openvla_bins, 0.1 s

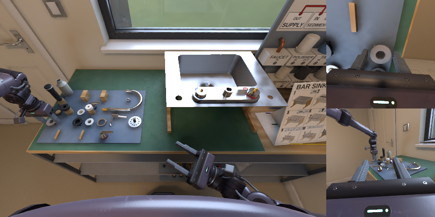R 38 149 464, -86 -49 12, 47 -70 53, 57. L -577 65 720, 0 60 80, -100 0 -1, 59. Base. Head 0 53. Camera 645, 0 -60 -80

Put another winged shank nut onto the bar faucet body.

128 128 128 128 128 128 133 128 128 128 128 128 128 43 128 128 128 128 128
